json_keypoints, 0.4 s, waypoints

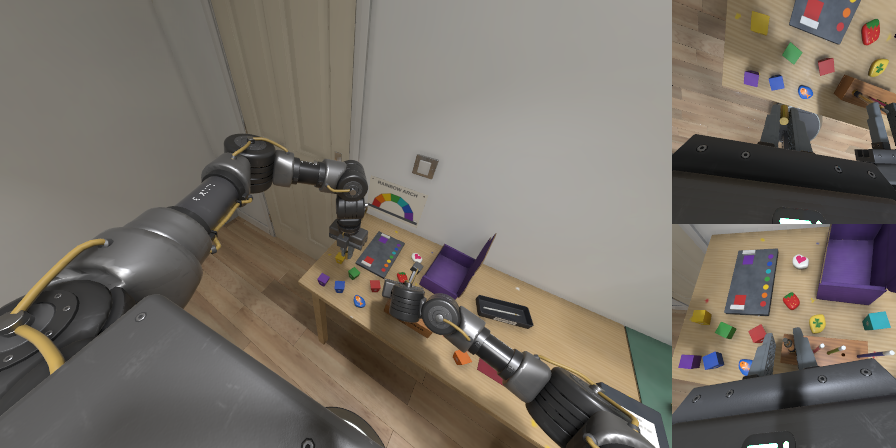R 562 31 160, 66 11 -74, 17 -98 1, 26. L 551 223 231, 0 0 -100, -3 -100 0, 12. Base. Camera 122 39 827, 63 33 -70, 47 -88 0
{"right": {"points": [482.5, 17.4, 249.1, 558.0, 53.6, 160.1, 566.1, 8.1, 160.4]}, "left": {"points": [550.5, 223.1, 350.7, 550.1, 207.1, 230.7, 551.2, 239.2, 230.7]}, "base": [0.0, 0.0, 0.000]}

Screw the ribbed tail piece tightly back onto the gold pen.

{"right": {"points": [461.4, 10.8, 181.8, 555.7, 51.1, 115.5, 563.9, 5.7, 115.6]}, "left": {"points": [556.5, 138.8, 343.1, 556.2, 125.5, 223.0, 557.1, 152.6, 223.1]}}
